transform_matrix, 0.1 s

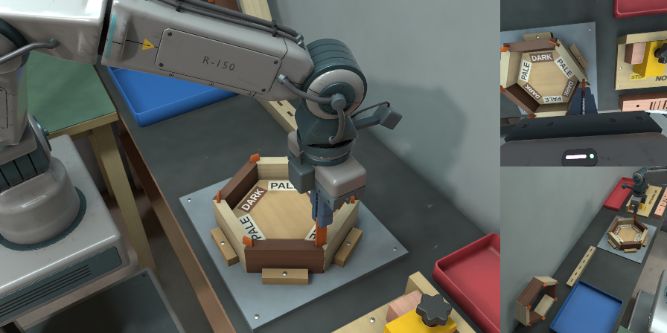R 411 -376 125, 0 0 -100, -7 -100 0, 4. Camera 117 -742 654, 34 65 -68, 86 -51 -7
matrix: 0.998 -0.069 0.002 0.411 -0.069 -0.998 -0.002 -0.376 0.002 0.001 -1.000 0.125; gripper: 0.004

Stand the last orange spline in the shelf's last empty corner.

matrix: 0.998 -0.069 0.002 0.411 -0.069 -0.998 -0.001 -0.376 0.002 0.001 -1.000 0.124; gripper: 0.019
